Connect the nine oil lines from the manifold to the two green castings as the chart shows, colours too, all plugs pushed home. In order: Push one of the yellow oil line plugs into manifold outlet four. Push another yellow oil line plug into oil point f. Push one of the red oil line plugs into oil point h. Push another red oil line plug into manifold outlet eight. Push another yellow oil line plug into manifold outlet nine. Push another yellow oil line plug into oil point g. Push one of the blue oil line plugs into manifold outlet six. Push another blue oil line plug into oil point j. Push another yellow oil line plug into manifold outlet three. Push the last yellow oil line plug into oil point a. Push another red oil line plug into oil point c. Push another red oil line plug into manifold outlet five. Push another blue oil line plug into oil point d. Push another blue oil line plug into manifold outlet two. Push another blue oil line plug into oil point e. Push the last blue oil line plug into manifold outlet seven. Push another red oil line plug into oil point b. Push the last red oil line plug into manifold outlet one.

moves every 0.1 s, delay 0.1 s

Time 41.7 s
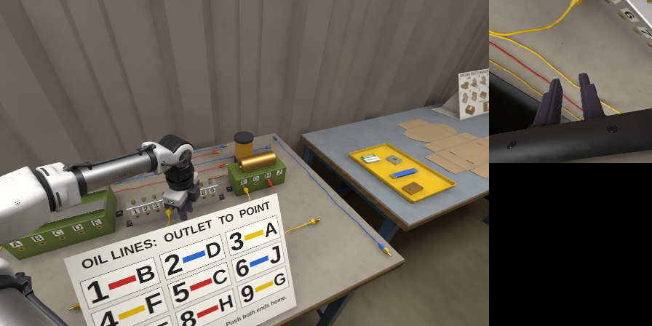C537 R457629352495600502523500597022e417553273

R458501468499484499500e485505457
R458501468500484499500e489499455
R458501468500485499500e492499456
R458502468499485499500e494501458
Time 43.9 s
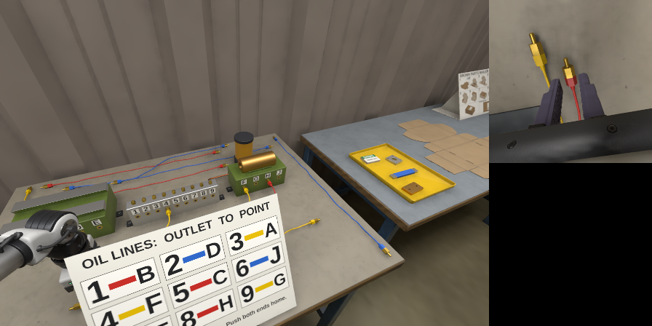C537 R408653316498600499462500593022e409566230

R500506500
hold
hold
R500500500500500500477
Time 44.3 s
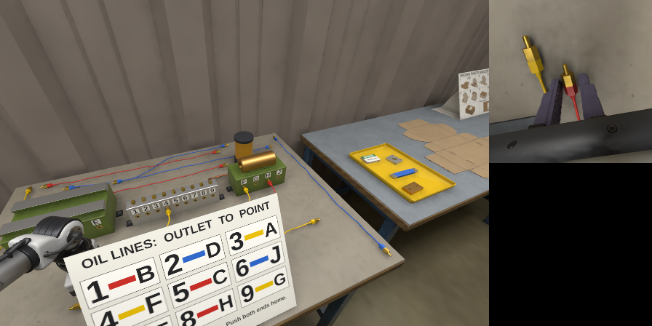C537 R408654316498600499462500592022e409566231

R500501500
hold
hold
hold
hold
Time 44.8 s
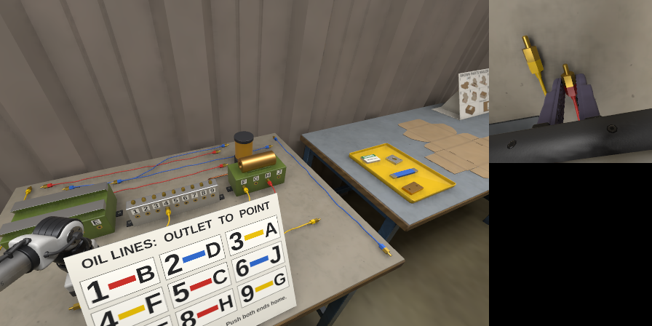C537 R408655316498600499462500592015e409566231

hold
hold
Re501492502
Re503479507
Re504473511
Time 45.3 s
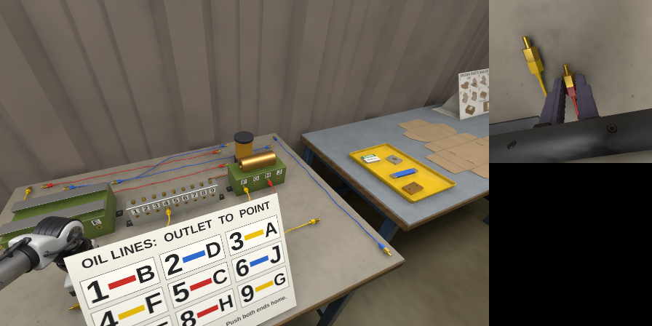C537 R408654316498600499462500592014e410562232

Re505471513
Re506472514
Re505481509
hold
